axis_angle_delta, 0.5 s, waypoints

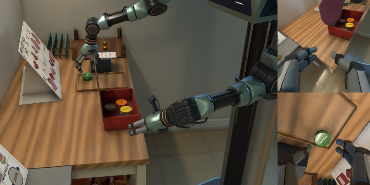R 434 -636 66, 14 -16 -98, 98 16 12, 61, tips 0 -40 145, 12 38 146, -12 39 146. L 486 43 145, 29 -73 -62, -96 -23 -17, 34, tips 0 26 146, 12 -25 147, -12 -25 147. Base. Camera 922 894 834, -40 -77 -50, -89 46 0

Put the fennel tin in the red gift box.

right position: 0.1 0.0 -4.0; rotation: -0.64 0.35 0.69 0.1; gripper: 6.5; thumb: 0.0 -0.2 0.0; index: 0.0 0.2 0.0; middle: 0.0 0.2 0.0
left position: 0.1 0.0 0.0; rotation: -0.96 0.29 -0.01 0.1; gripper: 3.5; thumb: 0.0 0.0 0.0; index: 0.0 0.0 0.0; middle: 0.0 -0.1 0.0
base: 0.0 0.0 0.0
